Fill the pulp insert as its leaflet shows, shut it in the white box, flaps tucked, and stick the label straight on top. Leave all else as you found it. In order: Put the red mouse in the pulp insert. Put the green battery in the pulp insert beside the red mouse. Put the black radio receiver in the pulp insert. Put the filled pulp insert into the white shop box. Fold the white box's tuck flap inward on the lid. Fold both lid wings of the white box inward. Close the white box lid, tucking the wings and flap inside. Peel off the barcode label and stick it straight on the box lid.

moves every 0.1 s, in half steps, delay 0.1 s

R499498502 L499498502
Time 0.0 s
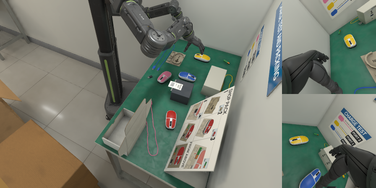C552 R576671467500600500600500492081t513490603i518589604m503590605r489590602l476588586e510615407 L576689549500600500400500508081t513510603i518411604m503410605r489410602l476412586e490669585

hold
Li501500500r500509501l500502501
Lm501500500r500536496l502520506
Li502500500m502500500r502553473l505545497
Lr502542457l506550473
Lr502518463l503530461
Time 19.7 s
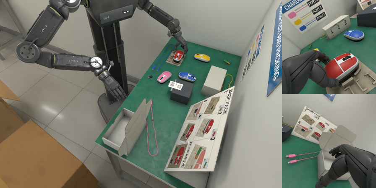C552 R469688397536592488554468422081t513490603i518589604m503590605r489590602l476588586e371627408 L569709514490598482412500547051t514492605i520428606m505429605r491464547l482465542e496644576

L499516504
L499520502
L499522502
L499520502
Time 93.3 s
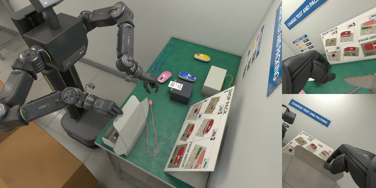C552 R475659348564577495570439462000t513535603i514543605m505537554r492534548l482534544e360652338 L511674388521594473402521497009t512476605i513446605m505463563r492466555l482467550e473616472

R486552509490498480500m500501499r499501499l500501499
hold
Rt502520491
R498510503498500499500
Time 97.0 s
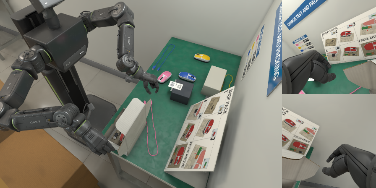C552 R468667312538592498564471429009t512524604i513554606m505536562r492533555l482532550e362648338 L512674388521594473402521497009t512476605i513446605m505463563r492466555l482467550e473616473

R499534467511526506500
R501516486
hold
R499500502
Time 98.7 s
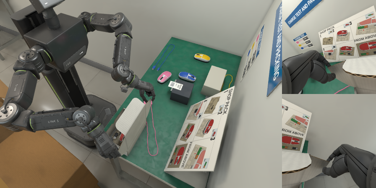C552 R473678313535594496546479414009t512524604i513554606m505536562r492533555l482532550e371651339 L507679379522594473403520490009t512476605i513446605m505463563r492466555l482467550e470625463

Rt500505500i501494500 Lt500494500i500504500
hold
Rt500505500i501494500 Lt500494500i500504500
Rt500504500i500494500 Lt500495500i500504500
Rt500504500i500494500 Lt500495500i500504500
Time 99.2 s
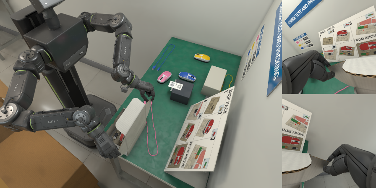C552 R473678314535594496546479414001t512529604i514549606m505536562r492533555l482532550e371651339 L507679379522594473403520490002t513470605i513449605m505463563r492466555l482467550e470625463

Rt500504500i501495499 Lt500495500i501505500
Rt500501500 Lt500495500i501505500
Rt501508497i502490496m500500499r500500499 Lt501495498i501504498
Rt502516493i503483492m500500497r500500498l500500498 Lt502488495i502511495m500500498r500500498l500500499
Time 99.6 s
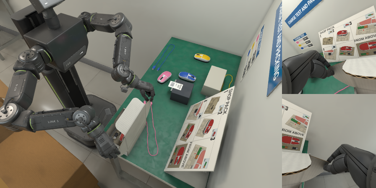C552 R473678313535594496546479414000t512531605i514545606m505537562r492533555l482532550e371651339 L507679379522594473403520490000t512466605i514452606m505463563r492466555l482467550e470625463

Rt503521490i504480490r500500497l501500498 Lt503481491i503518491m500500497l501500498
R495498506500506497500m500500497l501500498 L494498505498494499500t503480491i503519491r500500497
R490498513501514496500m500500497r500500498l501501498 L485498507495486496500m500500497l501499498e499516492
R483500520502520491500t505519492r500500498 L477498508492480497500r500500498l501500498e497518488
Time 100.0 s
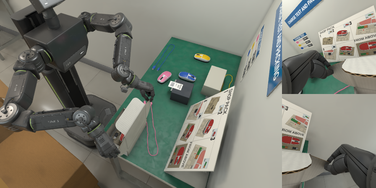C552 R473678314535593496546479413000t511533604i514542605m505537559r492533553l483532548e371651339 L507679379522594473403520489000t512464604i515454605m505463560r492466553l482467548e470625463

R478500523503522490500t505518492m500500497r500500498l500500498 L470500510489478494500m500500497r500500498l500500498e494510488
R473502527502518487500 L464502511488482493500t505483492r500500498l500500498e488494486
R470502530499514484500i504481491m500500498r500500498l500500498 L457502511487486490500e483478490
R467504535497508483500 L454504511487492488500t507484493i503519491m500500498r500500498l500499498e481474489
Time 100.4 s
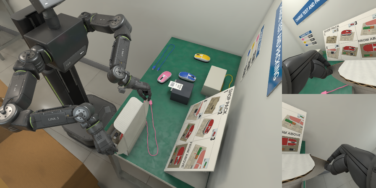C552 R471679316539592493535478409000t511534603i514542605m505537555r492533551l482533546e369652338 L503679380528592471405522478000t510462603i515454605m505463557r492466551l482467546e470626462

R467504538496502482500t506517493m500501498r500501498 L451504509487498488500e483474490
R470504545497496480500 L450506503487504488500e484480491
R473504547497490480500 L451506499485510487500t507485493m500500498r500499499l500499499
R479504542497488483500 L458504496487512488500
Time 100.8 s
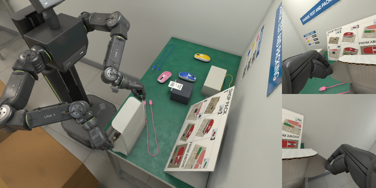C552 R466679321547588490530474408000t511535603i514543605m505538553r492534549l482533544e362653338 L497680381534588466407526474000t511462603i514454605m505463555r492467549l482466544e467622461

R486502529498490489500
hold
Lm500499499r500499499
hold
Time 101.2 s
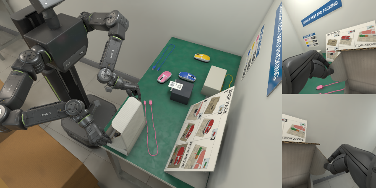C552 R463680326554584492533470410000t514534604i514543606m505538553r492534548l482533544e357654338 L492680380537584460407530477000t514463604i514454605m505463553r492466548l482465543e466621461

hold
R501498508500498500500t501513495i503484493r500501499l500501499 L494498498500502500500t502487494i503515493
R502500511498496499500t500504498i501494498l500501500 L494500495500504500500t501496498i501505498
R505500514498494499500t500499500i500501500r500499500l500500501 L490500493500508500500t500501500i499500500e506514499
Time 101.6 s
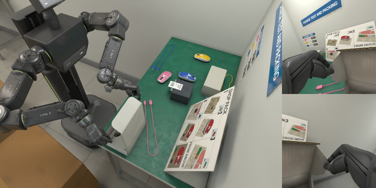C552 R463680326554584492533470410000t514534604i514543606m505538553r492534548l482533544e357654338 L492680380537584459407530477000t514463604i514454605m505462553r492465547l482465543e466621461

R504500515498492499500t500499500i500501500r500499501l500499501 L490500493500508500500i499499500e509518502
R505500516500490500500t500499500i500501500 L489500492500510500500t500501500i500499500e510518503
R505500521501488498500t500498500i500501500 L488502489498512499500t500502500i500499499e510520503
R506502529501480496500t500494500i499506499m500500501r500500501 L483502483494520498500t499508500i499496499m500500501r500501501l500500501e515524506
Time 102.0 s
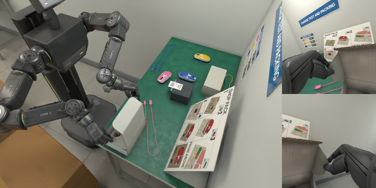C552 R464680328555583494536470412000t514532604i513547606m505538553r492534549l482533545e356654338 L490680378535584458406530481000t515465604i513450606m505462553r492465547l482465543e467622461

R508502536503472492500t499491500i499510498m500501503r500500502l500500501 L479502475492528497500t499510500i499493499m500502503r500502503l501502502e520530513
R514500542503468490500t499494500i499510498m500500504r500501504 L478502466490532497500i500493500m500501507r500501505l500502504e522538511
R518498543504470491500m500499506r500500503l500500503 L477500463490530497500t499505500i500495500m500501504l500501503e522544511
R515498533502476494500m500500503r500500503 L486500472493522500500m500500502r500501503e517538507
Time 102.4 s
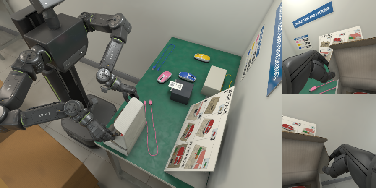C552 R466681333558582502546469417010t513525604i512556604m505538556r492534551l482533545e355654338 L487681374531582451405530492008t514474604i512443605m505464556r492466550l482467545e470626462

R507498518501482498500t499500501m500500502r500499502l500500503 L491500488497518500500m500500502r500500502l500500501e518530513
R489498492496480505500i500498501m500500502r500500502l501500503 L501498518506520499500i500502500m500500504l500500501
R471498469492474511500i501497501m500500502 L511498546514526498500i500503500m500500502r500499502l500500503
R464496448485468517500i501496501r500500501 L524496562520532497500i500504500m500500502
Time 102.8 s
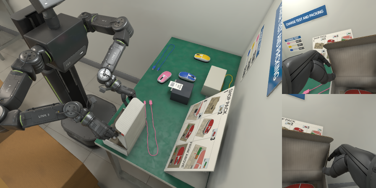C552 R467681336558581509555469422012t513524605i512559604m505537560r492533554l482533549e354654338 L486681371525581447405531502011t513476604i512440605m506464560r492467553l482467547e473631464

R465496432483464520500i500496500m500500501 L535496571524536498500
R473494423483464520500i500496500 L548494570526538499500i501503500e533470589
R480490423484464518500i500498500m500500501 L551494565526536499500i500501500e525468583
R487492443488474513500m500500501 L540494547519526501500i500501500e516478559
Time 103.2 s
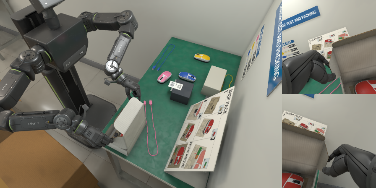C552 R462681327548587513571470436010t512524605i513555605m505537561r492533555l482533550e349651339 L490681381517586453408531523010t513476604i513443605m506464562r492466555l482467550e479627477

R492492467492484507500 L523496529i500502500
L509498514504506501500
L502498507i500501500
hold
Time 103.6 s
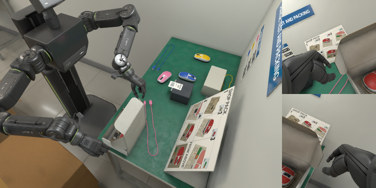C552 R460680319541590514579472446009t512524605i513555605m506537562r492533555l482533550e349649339 L495681386512590458411528535009t513476604i513445605m506464562r492466555l482467550e481624485

hold
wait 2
Lt500504501i500495501m499500504r500501501
Lt499514503i500484502m499496519r499502512l501502505
Lt500526501i500475500m498477536r498490535l501500522
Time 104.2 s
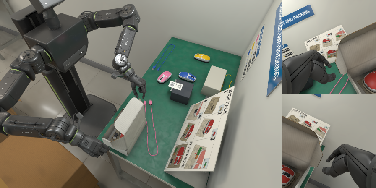C552 R460680319541590513579472446009t512524605i513555605m506537562r492533555l482533550e349649339 L495680386512590458411528536013t513478605i513442606m505464565r492467556l482467550e481624485

Lt500528498i503475498m497456536r497463544l497479538
Lt501521496i505482497m499457521r498448532l493449531
Lt500511497m501469506r500459511l494448511
Li502496499m501485500r501478500l497471497
